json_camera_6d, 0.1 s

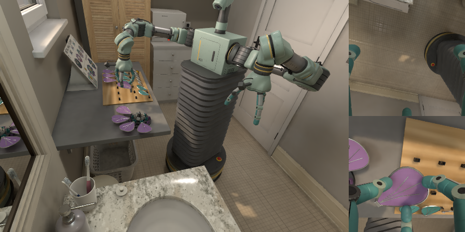R -296 -198 1089, -19 74 64, 7 -64 76, 52, tips 0 -33 146, 30 16 146, -31 17 146. L 286 -28 724, -9 81 58, -88 -33 33, 142, tips 0 82 147, 71 -41 147, -71 -41 147. Base. Camera 645, 9 -81 -58
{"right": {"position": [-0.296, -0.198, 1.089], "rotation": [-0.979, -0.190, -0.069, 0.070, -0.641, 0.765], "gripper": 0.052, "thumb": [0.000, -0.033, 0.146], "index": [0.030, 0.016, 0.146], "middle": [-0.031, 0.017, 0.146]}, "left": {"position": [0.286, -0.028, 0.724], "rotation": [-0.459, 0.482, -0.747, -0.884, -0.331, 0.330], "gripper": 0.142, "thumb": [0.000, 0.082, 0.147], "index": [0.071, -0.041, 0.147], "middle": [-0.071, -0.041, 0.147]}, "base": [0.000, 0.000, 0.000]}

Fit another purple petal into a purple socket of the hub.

{"right": {"position": [-0.237, -0.157, 1.057], "rotation": [-0.842, -0.462, 0.279, 0.516, -0.540, 0.665], "gripper": 0.038, "thumb": [0.000, -0.024, 0.144], "index": [0.016, 0.009, 0.141], "middle": [-0.017, 0.010, 0.141]}, "left": {"position": [0.287, -0.029, 0.724], "rotation": [-0.458, 0.481, -0.747, -0.884, -0.331, 0.329], "gripper": 0.142, "thumb": [0.000, 0.082, 0.147], "index": [0.071, -0.041, 0.147], "middle": [-0.071, -0.041, 0.147]}, "base": [0.000, 0.000, 0.000]}
